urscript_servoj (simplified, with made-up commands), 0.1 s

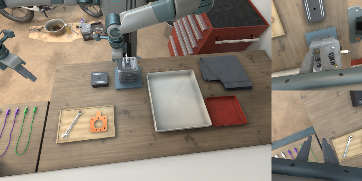R joints 124 67 -113 94 -77 98 -123, 558 -511 227, 0 0 -100, 52 85 0, 33. L joints 115 8 -103 102 -67 76 -6, 507 -64 186, 0 0 -100, -100 8 0, 18. Torso joints 671. Base. Camera 973 -44 813, -43 7 -90, 12 99 2
right: servoj([2.1691, 1.1668, -1.9767, 1.6385, -1.3387, 1.7041, -2.1539])
right: rq_move(189)
left: servoj([2.0135, 0.1403, -1.8037, 1.7777, -1.1687, 1.3328, -0.1130])
left: rq_move(219)
set_torso([0.671])
set_base([0.000, 0.000, 0.0000])

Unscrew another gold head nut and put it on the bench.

left: servoj([1.9489, 0.1581, -1.7207, 1.7921, -1.2243, 1.4096, -0.7272])
set_base([0.000, 0.000, -0.0001])
